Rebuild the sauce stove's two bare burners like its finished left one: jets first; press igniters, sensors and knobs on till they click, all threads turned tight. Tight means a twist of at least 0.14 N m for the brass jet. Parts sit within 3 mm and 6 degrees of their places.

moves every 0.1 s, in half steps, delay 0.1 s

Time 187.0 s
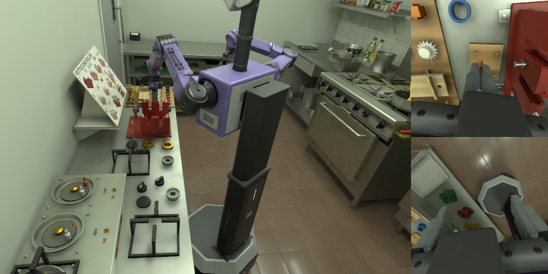C533 R548634636500600500596500474094e628597619 L439668596500600500494500400005e465567528

L487408411500468500500
L487416410499468497500
L487426416499472497500e522432436
L488442429498476499500e520450448
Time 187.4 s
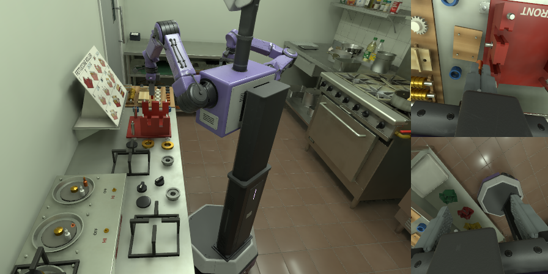C533 R548634636500600500596500474094e628597619 L437655584500600501509501400005e467556518

L492460448498484499500e519464462
L495478468498490499500
L497490486
hold
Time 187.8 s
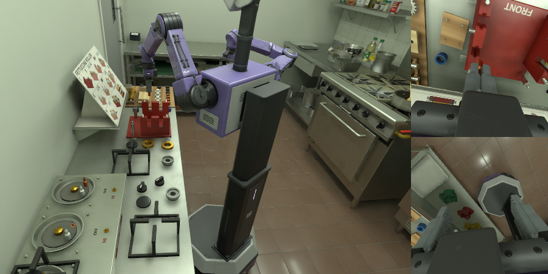C533 R548634636500600500596500474094e628597619 L435647574500600500520500402005e470548511

hold
hold
hold
B500500503
B500500510
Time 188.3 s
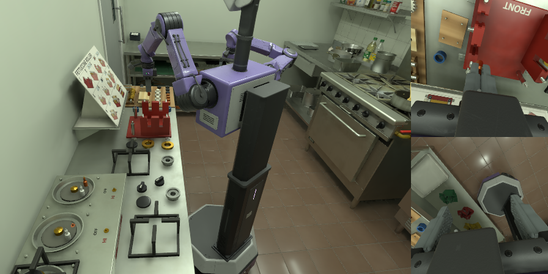C533 R548634636500600500596500474094e628597619 L435646573501600500521500402005e470548510

B500500522
L499500497 B500500534
R496500499 B500500545
B500500555
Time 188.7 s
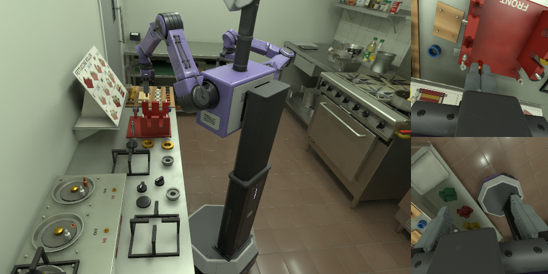C533 R541634635500600500598500479094e622597623 L432646567500600500526500404005e470548506

R496498499 L499500497 B500500564
L499500497 B500500571
B500500576
R499500497 B500500580
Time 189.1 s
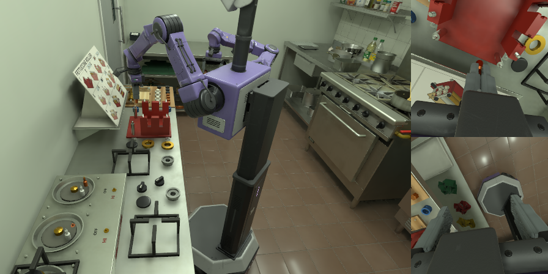C533 R518634631500600500600500496094e601596633 L423646545501600500543500410005e471548491

B500500583
B500500584
L501498498 B500500583
B500500580
